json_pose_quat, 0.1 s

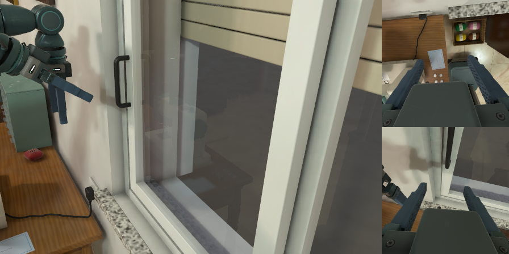R 815 84 1306, 79 14 -59, 17 -99 -1, 68. L 794 221 1209, 0 0 -100, 0 -100 0, 80. Camera 633 -636 1544, 51 75 -41, 84 -55 4
{"right": {"position": [0.815, 0.084, 1.306], "rotation": [0.042, -0.890, -0.073, -0.449], "gripper": 0.068}, "left": {"position": [0.794, 0.221, 1.209], "rotation": [0.000, -1.000, 0.000, 0.001], "gripper": 0.080}}

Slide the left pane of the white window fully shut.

{"right": {"position": [0.802, 0.082, 1.305], "rotation": [0.042, -0.890, -0.072, -0.447], "gripper": 0.080}, "left": {"rotation": [0.000, -1.000, 0.000, 0.000]}}
